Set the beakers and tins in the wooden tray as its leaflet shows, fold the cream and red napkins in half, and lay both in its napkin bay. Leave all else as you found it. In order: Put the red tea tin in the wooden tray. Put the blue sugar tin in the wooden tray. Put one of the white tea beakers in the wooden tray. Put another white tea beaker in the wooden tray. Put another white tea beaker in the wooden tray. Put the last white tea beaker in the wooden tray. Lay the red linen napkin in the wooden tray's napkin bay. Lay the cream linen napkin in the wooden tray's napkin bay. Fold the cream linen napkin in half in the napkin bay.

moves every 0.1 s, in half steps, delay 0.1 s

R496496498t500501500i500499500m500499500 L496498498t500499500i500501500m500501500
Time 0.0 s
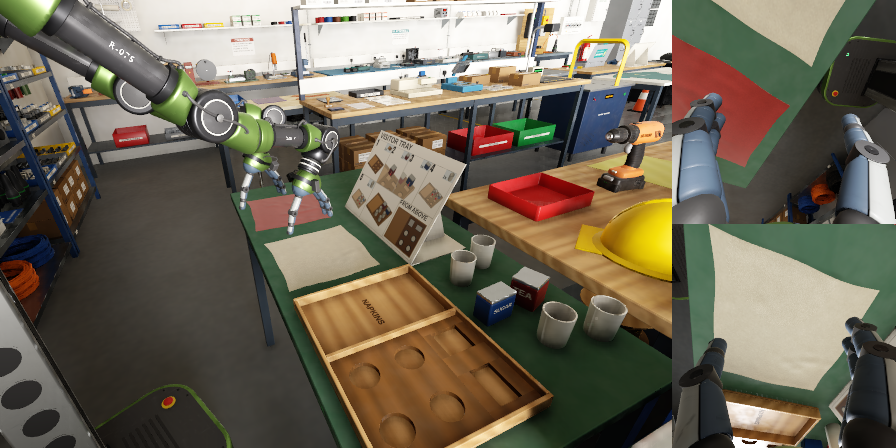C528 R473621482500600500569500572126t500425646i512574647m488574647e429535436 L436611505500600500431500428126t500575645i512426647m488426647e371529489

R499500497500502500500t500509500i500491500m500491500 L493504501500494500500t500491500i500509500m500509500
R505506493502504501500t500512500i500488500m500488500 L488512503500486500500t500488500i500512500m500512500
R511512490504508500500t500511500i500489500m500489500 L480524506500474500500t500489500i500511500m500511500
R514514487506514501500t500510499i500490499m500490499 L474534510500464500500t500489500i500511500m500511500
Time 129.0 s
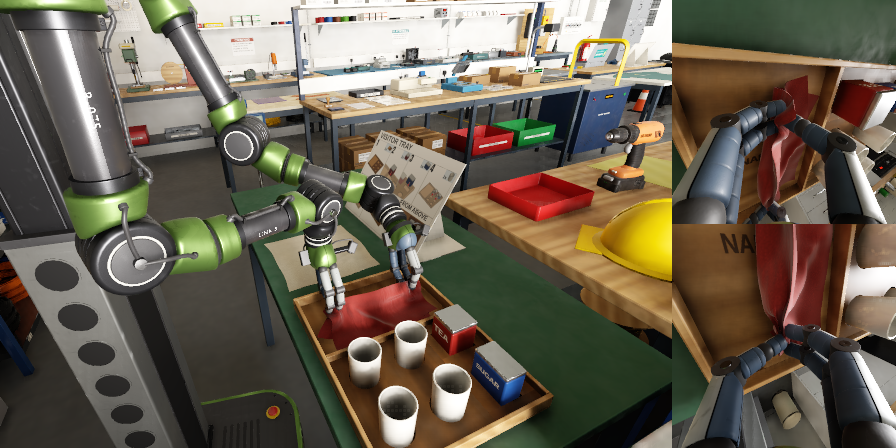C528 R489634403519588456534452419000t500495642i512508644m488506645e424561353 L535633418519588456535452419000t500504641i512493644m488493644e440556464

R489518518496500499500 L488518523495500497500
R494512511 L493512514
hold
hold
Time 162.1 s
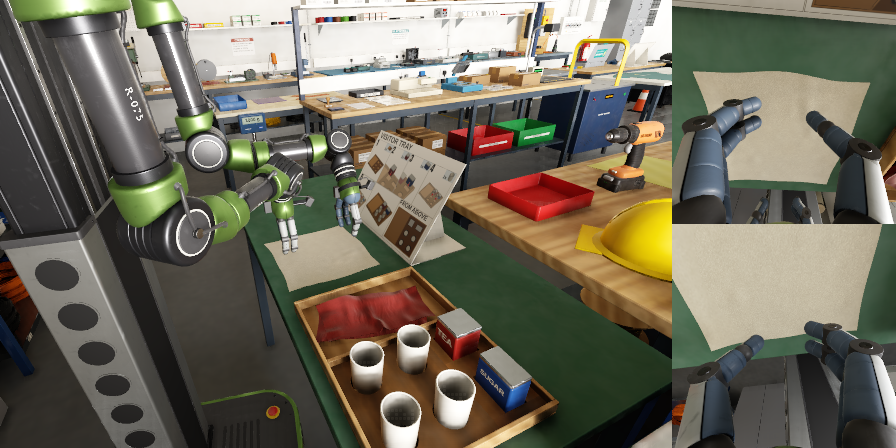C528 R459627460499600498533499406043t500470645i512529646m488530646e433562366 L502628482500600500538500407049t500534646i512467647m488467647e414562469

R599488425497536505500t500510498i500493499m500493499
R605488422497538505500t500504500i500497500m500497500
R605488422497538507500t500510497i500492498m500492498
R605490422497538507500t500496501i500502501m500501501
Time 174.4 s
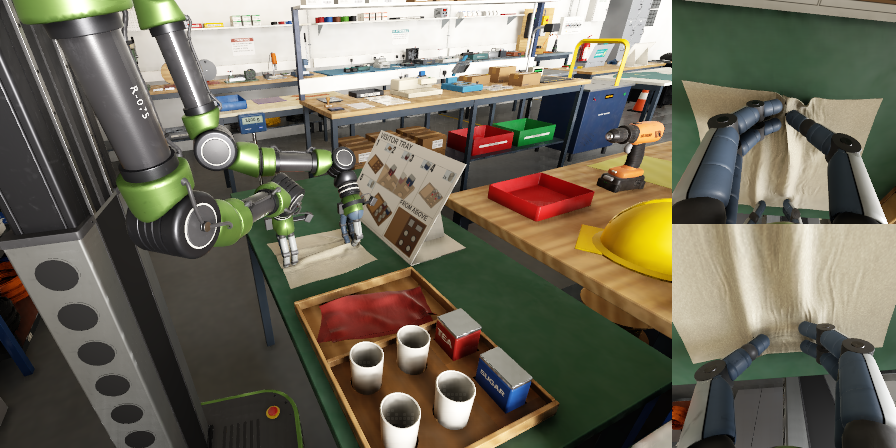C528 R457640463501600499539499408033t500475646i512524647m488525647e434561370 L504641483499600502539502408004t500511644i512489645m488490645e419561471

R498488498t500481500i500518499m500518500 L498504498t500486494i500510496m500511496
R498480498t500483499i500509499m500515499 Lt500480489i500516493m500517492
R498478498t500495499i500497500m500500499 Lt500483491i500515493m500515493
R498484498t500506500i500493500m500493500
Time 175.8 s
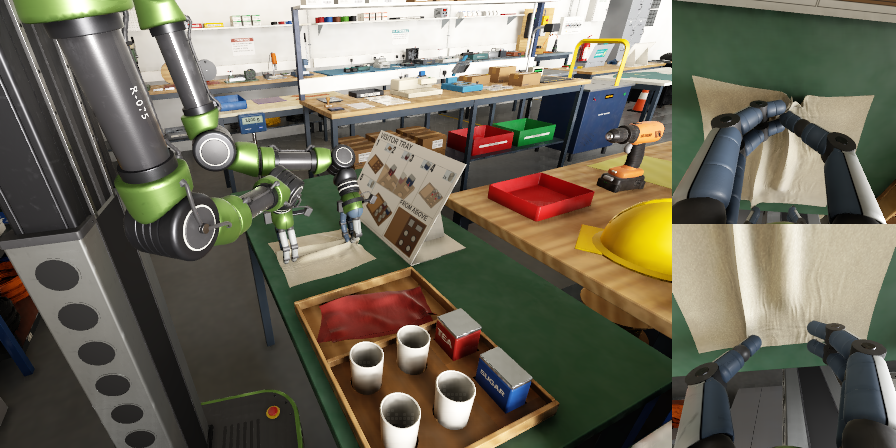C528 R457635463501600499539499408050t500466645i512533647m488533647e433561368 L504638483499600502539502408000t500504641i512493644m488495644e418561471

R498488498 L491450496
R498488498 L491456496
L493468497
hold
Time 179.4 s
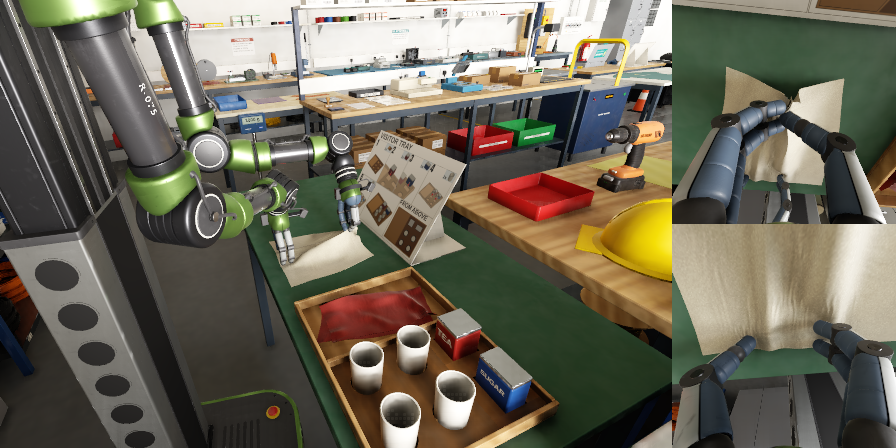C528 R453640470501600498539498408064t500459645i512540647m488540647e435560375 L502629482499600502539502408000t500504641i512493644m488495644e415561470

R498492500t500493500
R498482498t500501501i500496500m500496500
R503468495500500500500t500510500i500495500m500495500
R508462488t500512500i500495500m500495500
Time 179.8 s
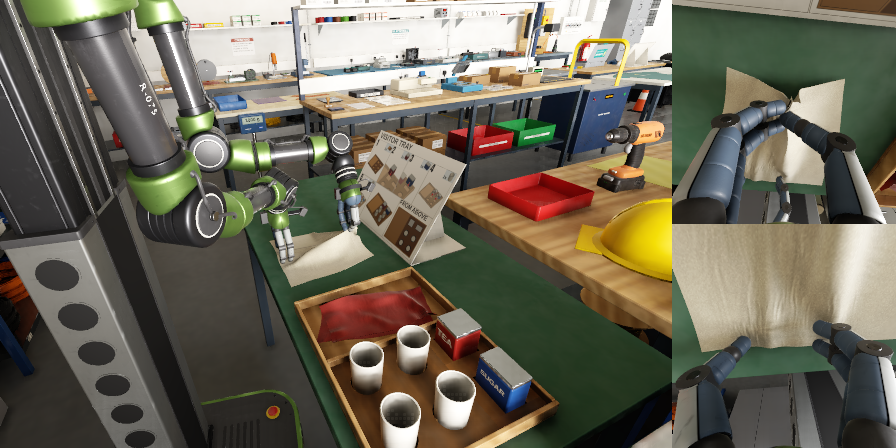C528 R453639470501600498539498408066t500455646i512538647m488539647e435560375 L502629483499600502539502408000t500504641i512493644m488495644e415562470

R520468478502500502500t500500499i500499500m500499500
R526478468504500501500t500509498i500490498m500490498
R521490473t500503500i500498500m500497500
R511494486t500511499i500493499m500493499
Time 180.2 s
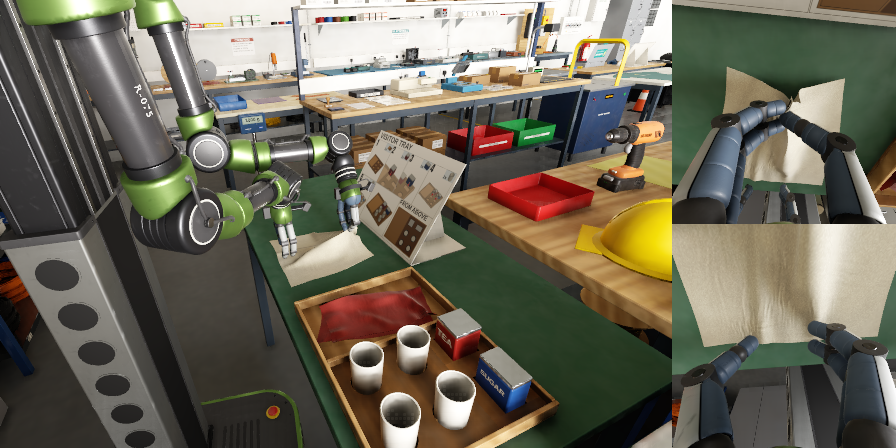C528 R456634467500600500539500408050t500465645i512532646m488532646e434561372 L502629483499600502539502408000t500504641i512493644m488495644e415562470

Rt500499501i500502501m500502501
hold
hold
R500512500
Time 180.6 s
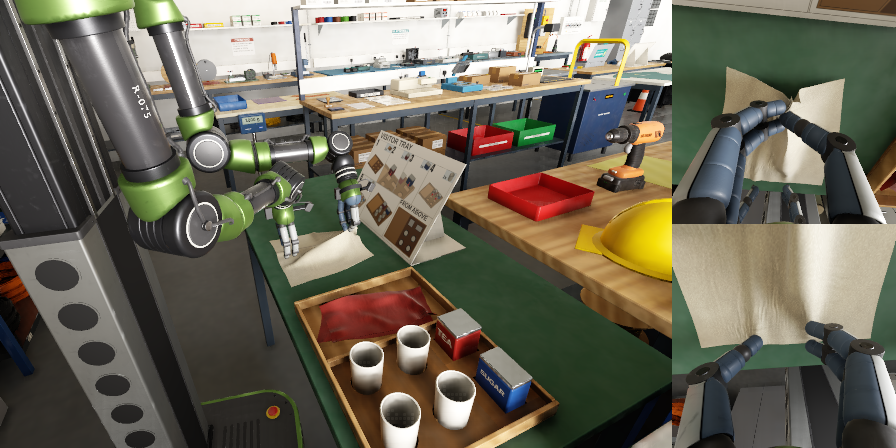C528 R457633466500600500539500408048t500467645i512532647m488532647e434561370 L502629483499600502539502408000t500504641i512493644m488495644e415562470

R500526500498500498500
R502536500496500499500
R502536500
R502528500
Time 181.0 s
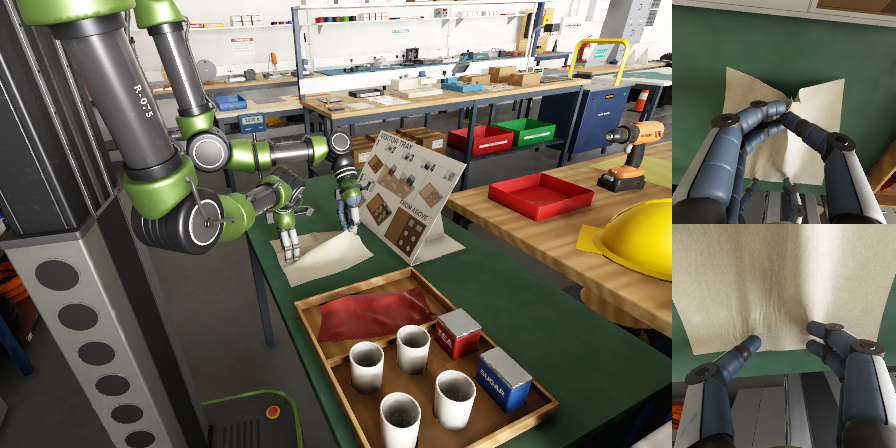C528 R457638466501600498539498408050t500466646i512532647m488532647e435561372 L502629483499600502539502408000t500504641i512493644m488495644e415562470

R500520500
hold
hold
R499508496498500498500
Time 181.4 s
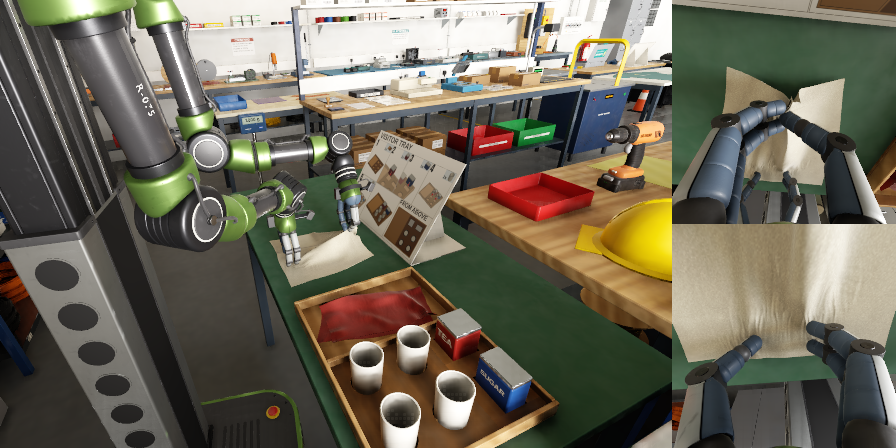C528 R458640466501600499540499408049t500467645i512532647m488533647e435561373 L502629483499600502539502408000t500504641i512493644m488495644e415561470

hold
Rm500501500
Rt500503501i500496500m500496500
Rt500511501i500488500m500488500
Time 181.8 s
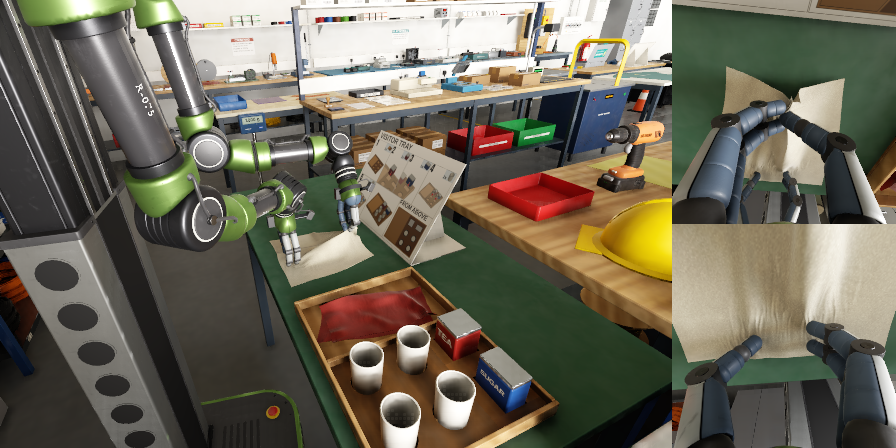C528 R458640467501600499540498408049t500467645i512532647m488533647e435561374 L502629483499600502539502408000t500504641i512493644m488495644e415561470

hold
R499508494496500499500t500506499i500496499m500496499
Rt500519494i500489496m500490496
Rt500528489i500483494m500483494
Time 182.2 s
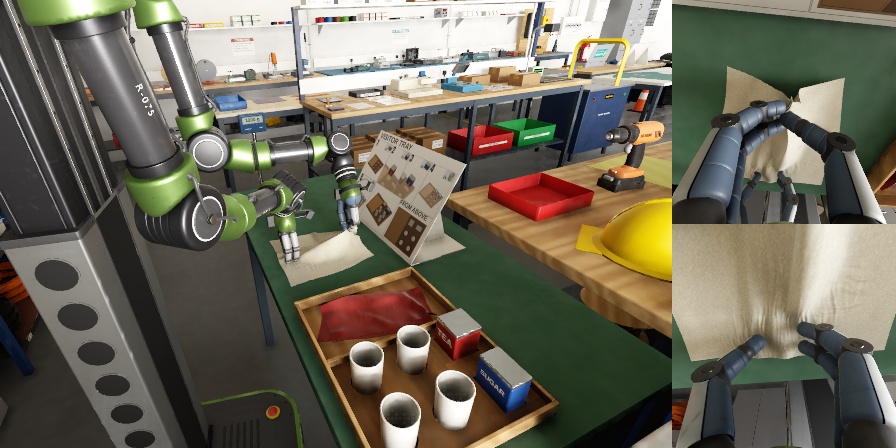C528 R457640467501600499540499408035t500470646i512523646m488523646e435561374 L502629483499600502539502408000t500504641i512493644m488495644e415561470

R500508492496500499500t500528489i500482494m500482494
Rt500517493i500487496m500487496
R498498498498500498500t500505500i500494499m500494499
Rt500498504i500499502m500499502
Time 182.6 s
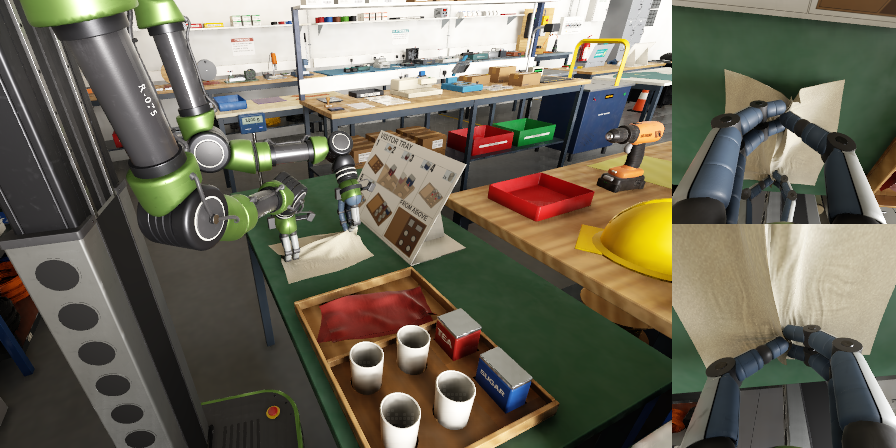C528 R458642466501600497540497408000t500496637i512508642m488508642e435560374 L503629483499600502539502408000t500504641i512493644m488495644e415562470

Rt500495504i500501502m500501502
Rt500494504i500501502m500502502
Rt500495504i500502502
Rt500496503i500503502m500503502
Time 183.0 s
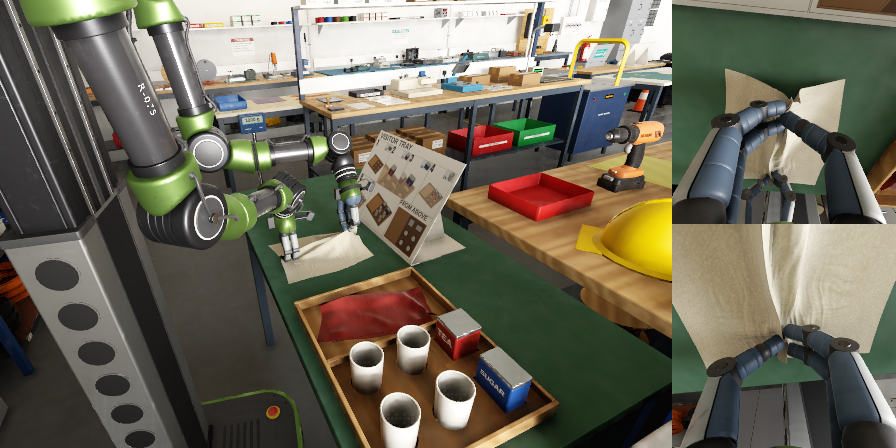C528 R458641466502600496540496408000t500491642i512508644m488509644e436560374 L502629483499600502539502408000t500504641i512493644m488495644e415561470

Rm500503502
Rt500501500i500499500m500498500
Rt500509496i500492497m500492497
Rt500516491i500486494m500486494
Rt500516491i500486493m500485493
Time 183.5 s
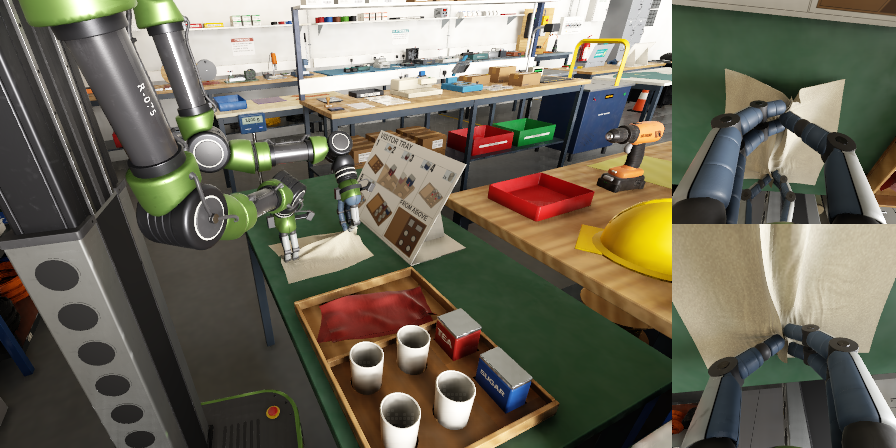C528 R458641466502600496540496408000t500493642i512507644m488509644e435560374 L502629483499600502539502408000t500504641i512493644m488495644e415562470

Ri500486494
Rm500487494
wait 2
R498496500
R498490498502500502500
R498476498504500501500
R498464498504500501500t500515492
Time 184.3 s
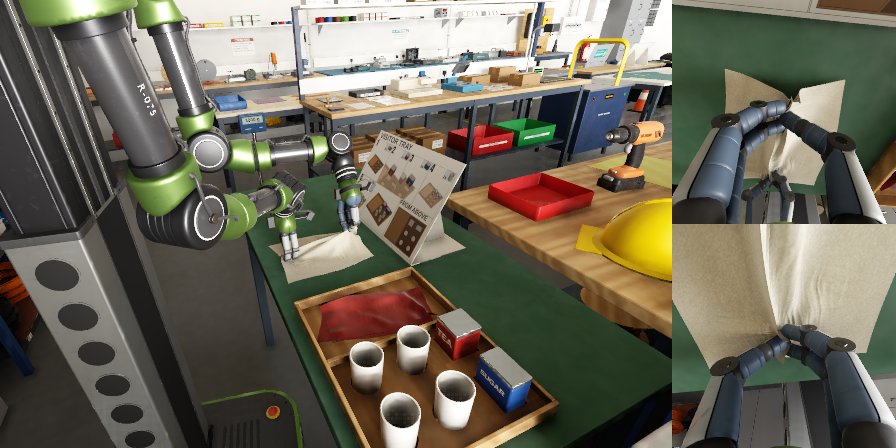C528 R458641466501600496540496408000t500495641i512506644m488506644e435560374 L502629483499600502539502408000t500504641i512493644m488495644e415562470

R500450498504500501500
R499444496505500503500
R499456496504500501500
hold
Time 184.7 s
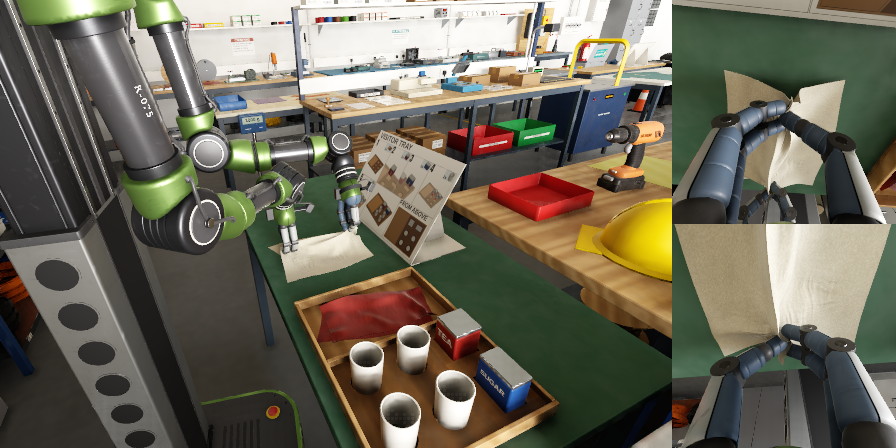C528 R458633466500600499540499408000t500495641i512506644m488506644e435561371 L502629483499600502539502408000t500504641i512493644m488495644e415562470

hold
hold
hold
R500474492 L502476489
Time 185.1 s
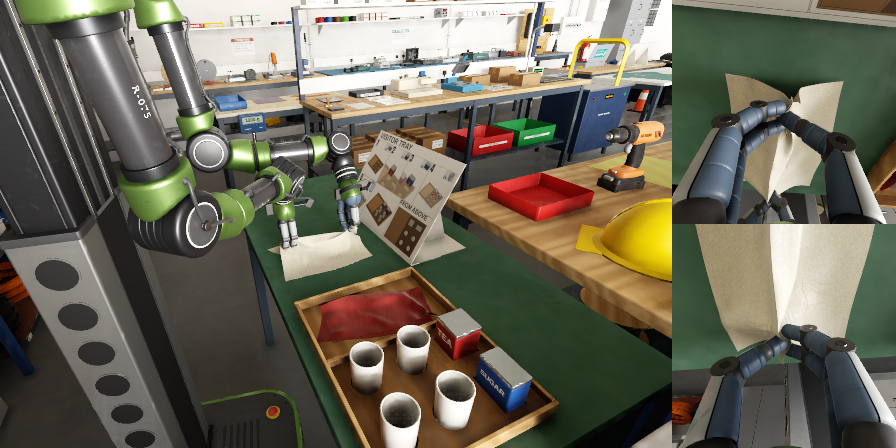C528 R458631466500600500540500408000t500495641i512506644m488506644e434561370 L502629483499600502539502408000t500504641i512493644m488495644e415562470

R506448480 L508452478
R514420458 L518426458
R524408436498500500500 L527416440
R535418411 L539424417498500498500
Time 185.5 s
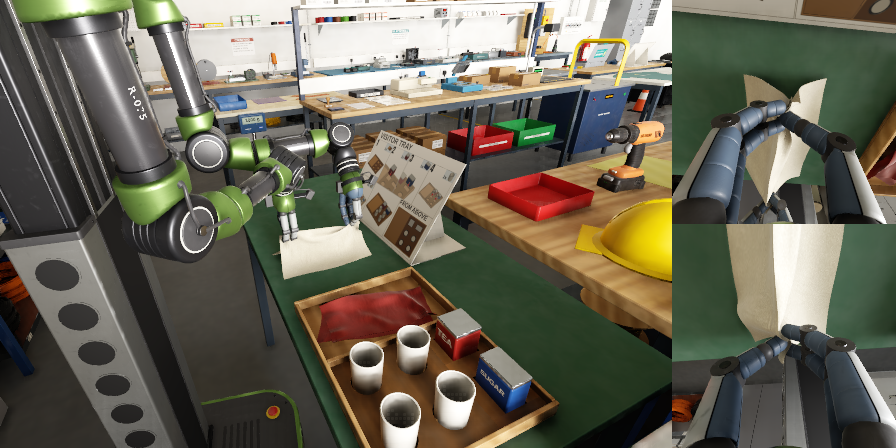C528 R459621462500600500540500408000t500495641i512506644m488506644e433561367 L504621479499600502539502408000t500504641i512493644m488495644e415562469

R546436395496500499500 L547440399495500497500
R552460384 L553462386493500497500
R557476377493502497500 L554476379493500497500
R557486375493502497500 L555484377493500497500
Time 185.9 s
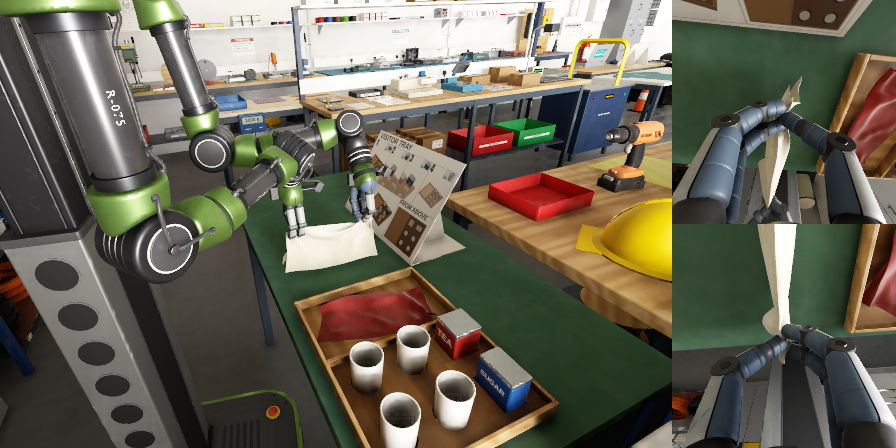C528 R468611444501600499540499408000t500495641i512506644m488506644e429562357 L513611461500600500539500408000t500504641i512493644m488495644e419561469

R557488375493502497500 L555486377493500497500
R557488375493500497500 L557486378493500497500
R559490374493500497500 L555486379493502497500
R559490374493500497500 L555488379493502495500
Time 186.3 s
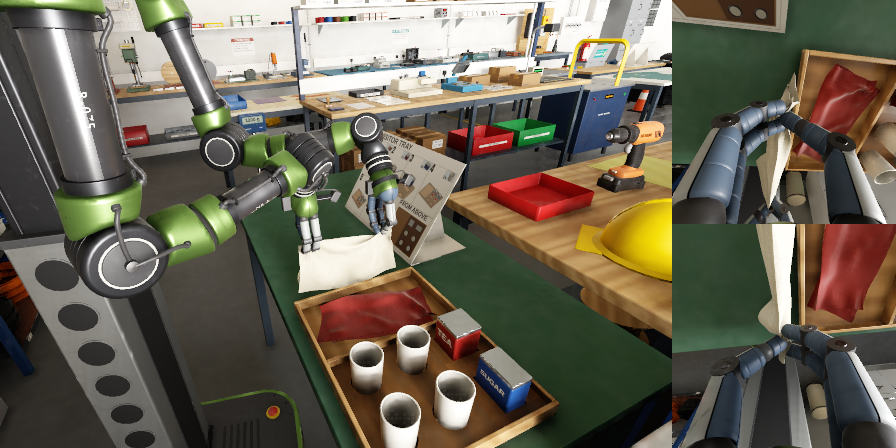C528 R479608420502600496539495408000t500495641i512506644m488506644e420561350 L524609438502600496539496408000t500504641i512493644m488495644e430559465

R559490374493500497500 L555488379493500495500
R559490374491500498500 L555488379491500496500
R557492375491500496500 L556490381491500496500
R554500381487500494500 L553498386489500494500
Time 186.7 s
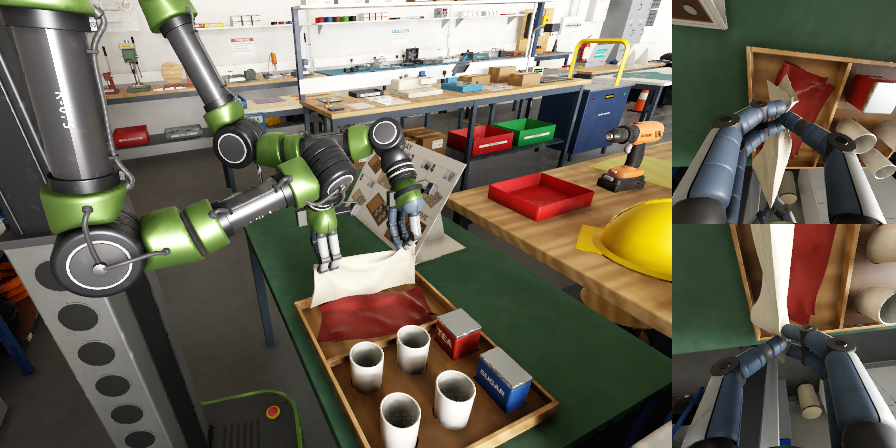C528 R488607401503600493539492408000t500495641i512506644m488506644e416561352 L533607419503600493539492408000t500504641i512493644m488495644e439556460

R550508390484500493500 L546506395484500493500
R541516408482500493500 L537514411484500493500
R529518429482500493500 L527514431484500493500
R516514458 L515510460489500494500
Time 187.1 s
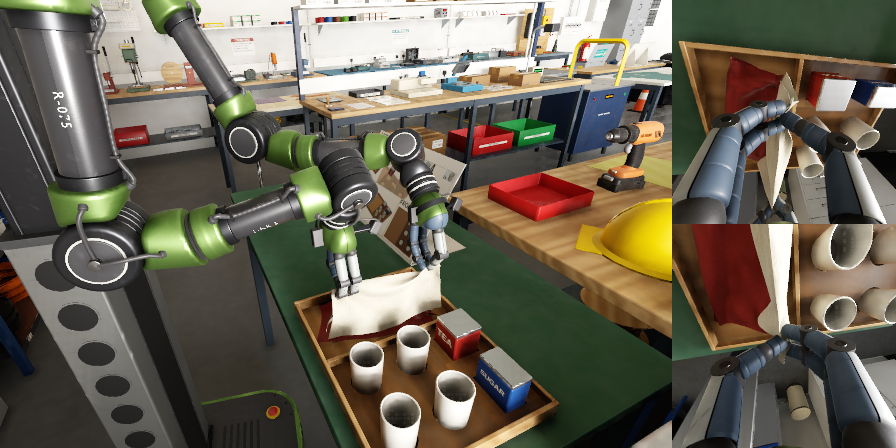C528 R496608383506599485539484409000t500495641i512506644m488506644e416561356 L541609401506599485538484409000t500504641i512493644m488495644e448552454

R506506480 L505504483
hold
hold
hold
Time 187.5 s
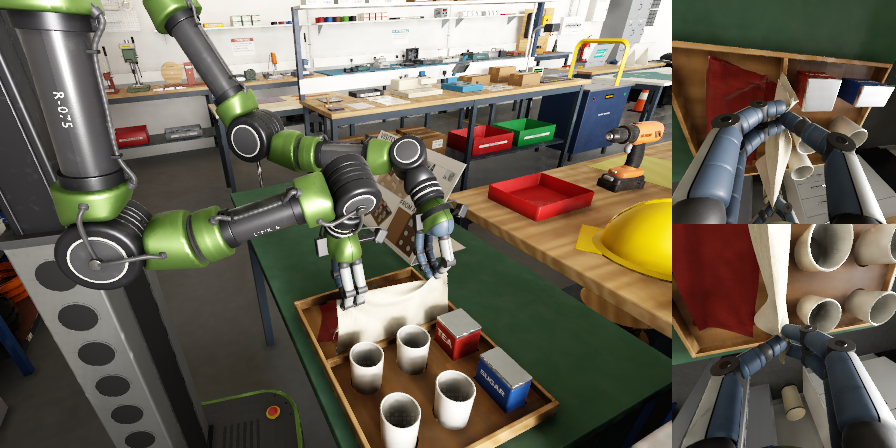C528 R498610378507598481538480410000t500495641i512506644m488506644e416561356 L543610397508598481538479410000t500504641i512493644m488495644e450550452

hold
hold
R499498504 L496500503
hold
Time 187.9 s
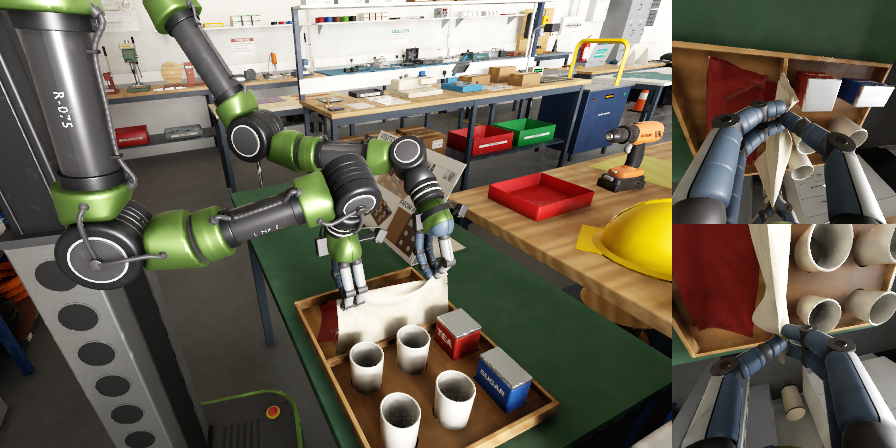C528 R498610379508598481538480410000t500495641i512506644m488506644e416561356 L543610397508598481538479410000t500504641i512493644m488495644e450550452

hold
L498498502
hold
hold
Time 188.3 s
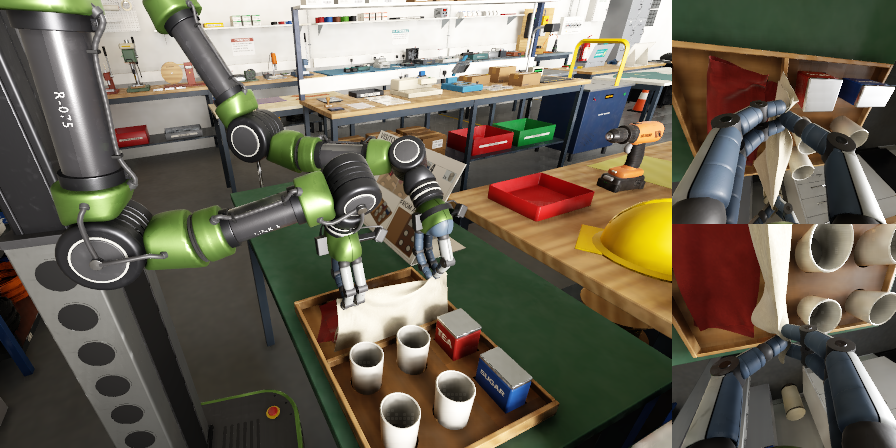C528 R498610379508598481538480410000t500495641i512506644m488506644e417561356 L543610398508598481538479410000t500504641i512493644m488495644e450550452

R497500505495500497500 L496498503
R495500507493500495500 L495500505
R494500509489500494500 L495500507498500498500
R494500509489500496500 L496502509
R494502509489500496500 L495502507498500498500
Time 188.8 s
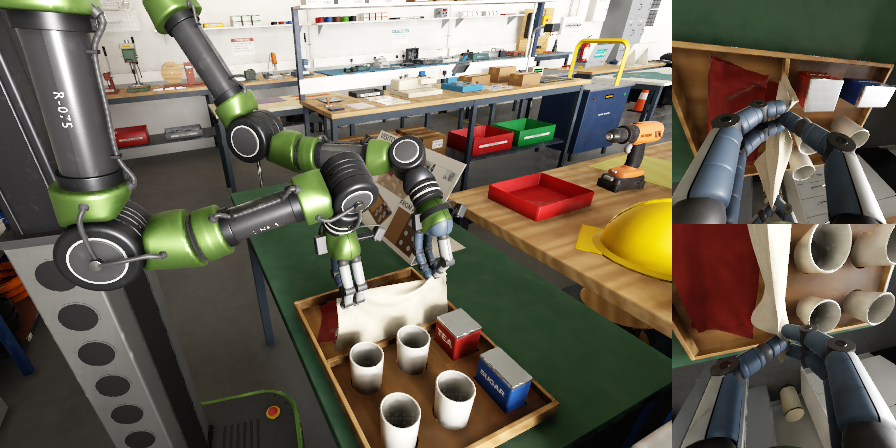C528 R498610380510597478538476411000t500495641i512506644m488506644e416561355 L543610398508598481538479410000t500504641i512493644m488495644e449551453

R494502509489500494500 L495502507498500498500
R494502509489500494500 L495502507
R494502509489500494500 L493502507498500498500
R494504509489500496500 L493502507498500498500
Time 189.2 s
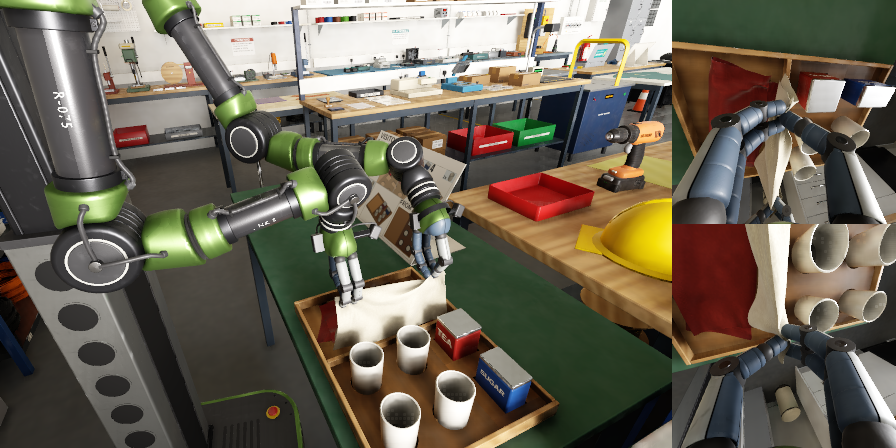C528 R497610381512595471537468413000t500495641i512506644m488506644e416561354 L542611399509597479538477410000t500504641i512493644m488495644e448551454

R494506509489500496500 L495504507496500499500
R495510507489500496500 L497508505
R497512507491500494500 L497510505496500499500
R497516505491500496500 L497512505
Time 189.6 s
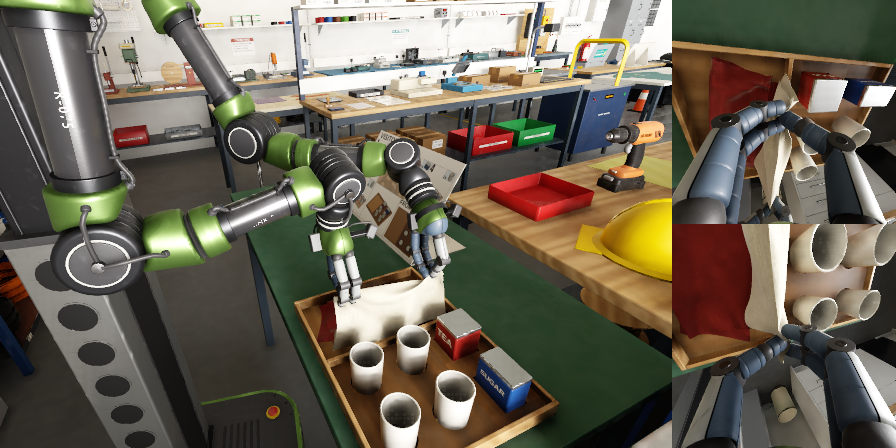C528 R497612382515592464536461415000t500495641i512506644m488506644e416561353 L542612400510597477538475411000t500504641i512493644m488495644e447552455

R495516505491500496500 L497512505498500498500
R495516505491500496500 L497512505498500498500
R497514505491500496500 L496512503498500498500i500514494
R496510503 L496508503498500498500
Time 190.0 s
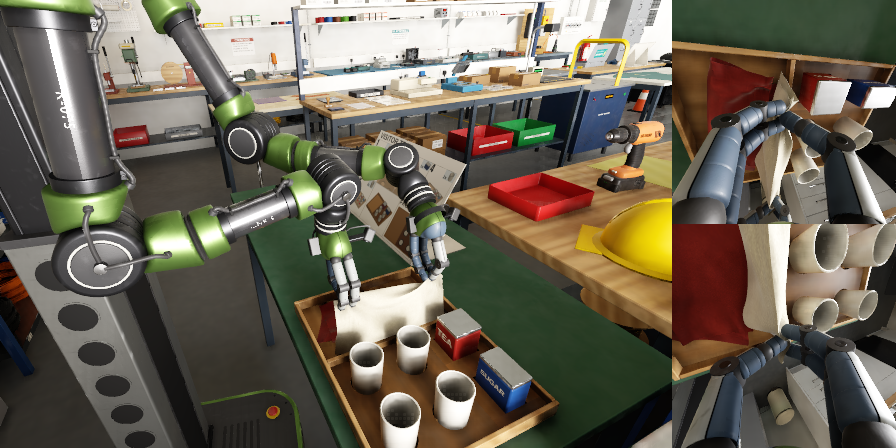C528 R497614383517590459535456417000t500495641i512506644m488506644e416561352 L542614401510597476538474411000t500504641i512493644m488495644e447552455

hold
Lm500514493
Li500514493
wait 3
R493506514498500498500 L493506514495500497500
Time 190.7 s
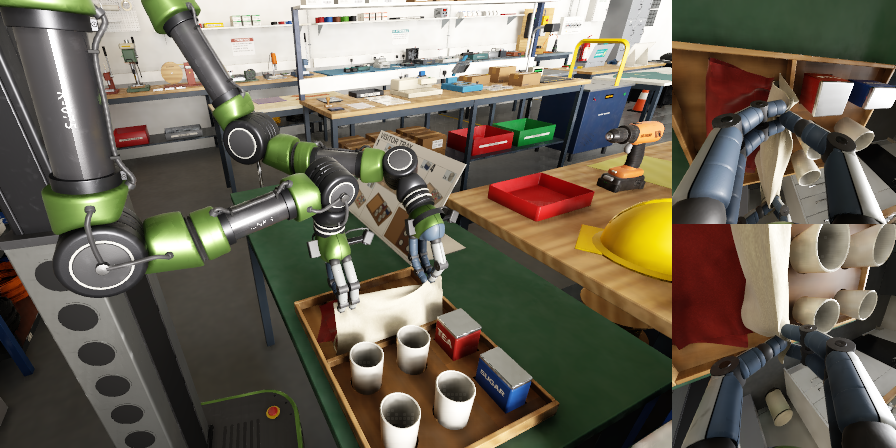C528 R497616383518589457535454418000t500495641i512506644m488506644e417561352 L541615401511596475537473411000t500504641i512494644m488495644e447552455

R487514527 L485514527489500496500
R481524538496500499500 L480524541485500495500
R480530543496500499500 L479528547484500493500
R478534543 L479536547484500493500
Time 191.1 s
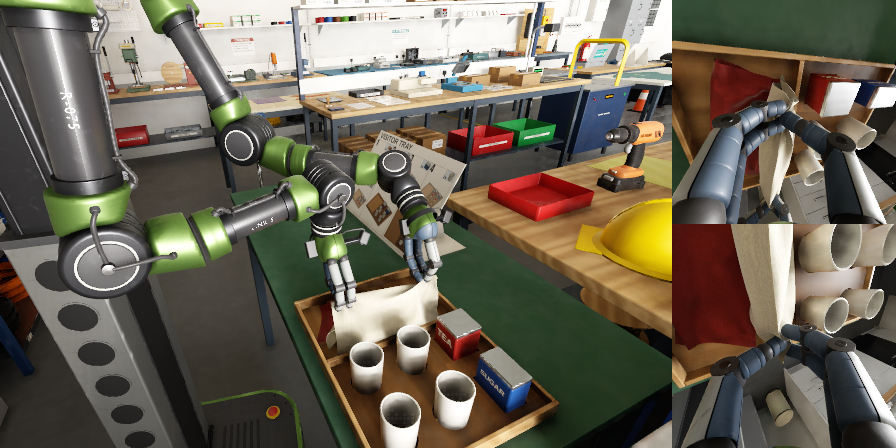C528 R495618387518588456534452419000t500495641i512506644m488506644e418561351 L539618405513594469537467413000t500504641i512494644m488495644e444554458

R480540543498500498500 L479540547484500493500
R480542541 L480544543484500493500
R483544538 L482546540484500493500
R484542534 L483546536487500494500
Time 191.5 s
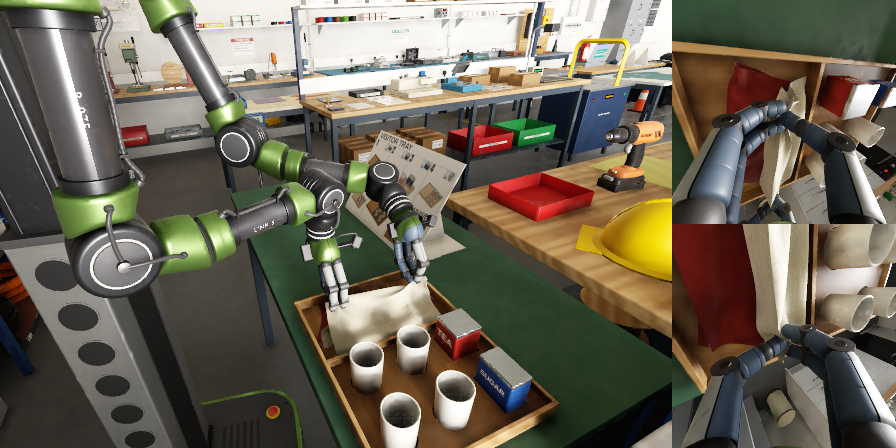C528 R492625395519587454534450420000t500495641i512506644m488506644e420561351 L536625413517590461535457417000t500504641i512494644m488495644e439556462

R485542529 L486542531489500496500
R487536525 L489536525493500497500
R490530520 L491528518495500497500
R494518511 L494516511
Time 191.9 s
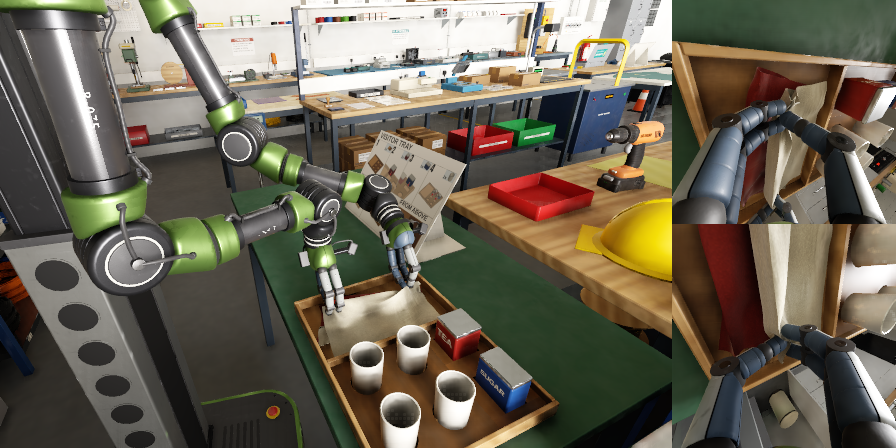C528 R489632400519587454534450420000t500495641i512506644m488506644e423561352 L534632418519587455534451420000t500504641i512494644m488495644e439556464

L495508505
hold
hold
hold
L498498500
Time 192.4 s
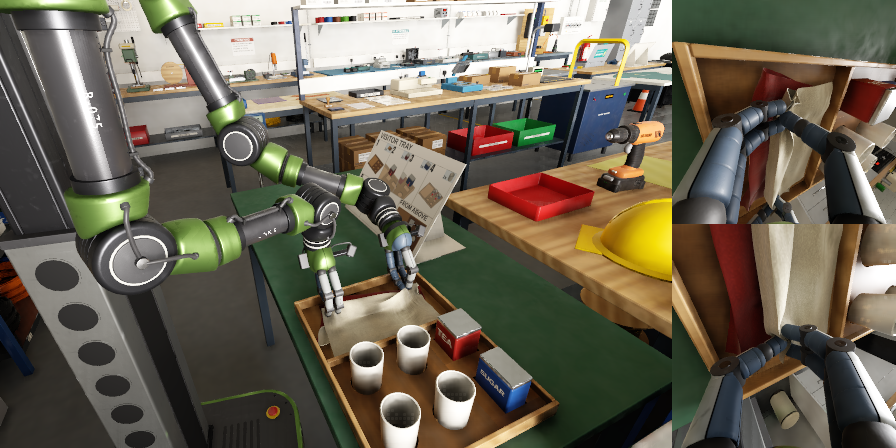C528 R489634401519587454534450420000t500495641i512506644m488506644e424561353 L534634419520587454534450420000t500504641i512494644m488495644e439556465

hold
R496500503
R495500505 L497498505
R494500509 L495500507
R494500511 L494500511
R494500511 L492500512
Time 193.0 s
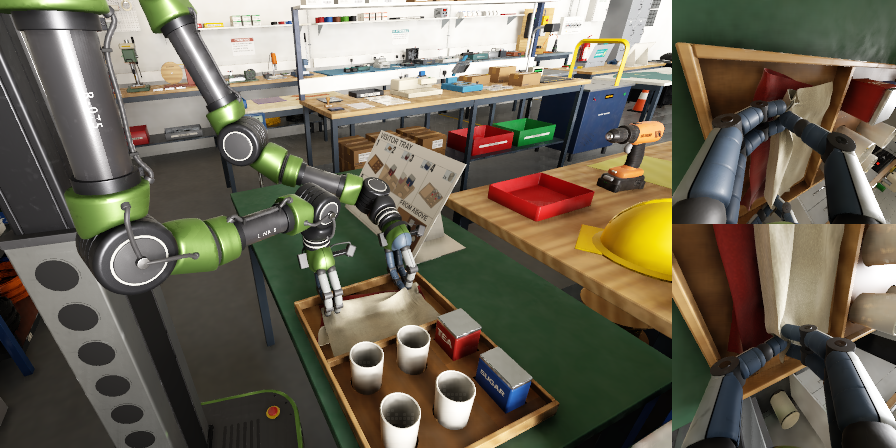C528 R489634401519587454534450420000t500495641i512506644m488506644e424561353 L533634420520587454534450420000t500504641i512494644m488495644e439556465

R494500511 L492500512
R494500509 L494500511
hold
hold
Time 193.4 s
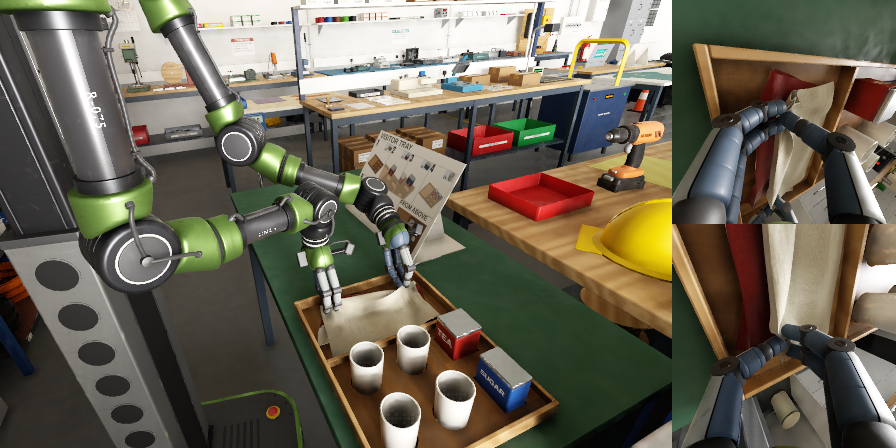C528 R488634404519587454534450420000t500495641i512506644m488506644e425562353 L533634422520587454533450420000t500504641i512494644m488495644e438557466

hold
R498498500
hold
L498498498
hold
R498498498
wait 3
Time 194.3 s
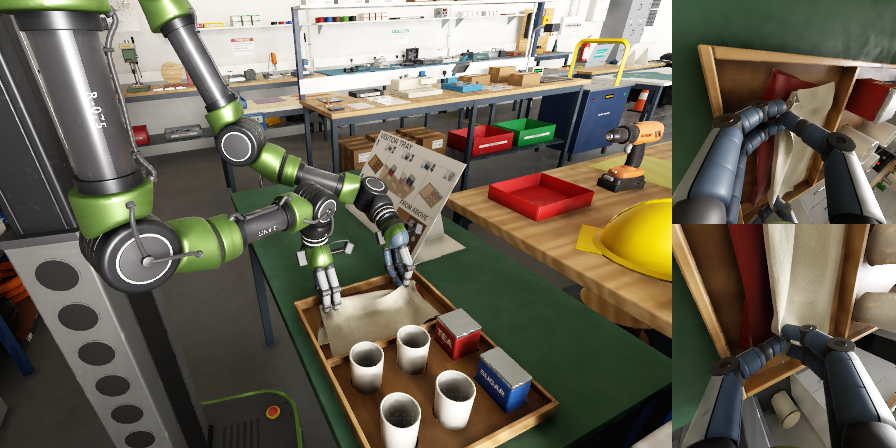C528 R488634404519587454534450420000t500495641i512506644m488506644e425562353 L532634422520587454533450420000t500504641i512494644m488495644e438557466

R496500503502500500500 L496498501502500500500
R496500503504500501500 L496500503504500501500
R497500505 L497500505505500503500
R496500503507500503500 L497500505507500503500
R497500505507500503500 L497500505507500503500
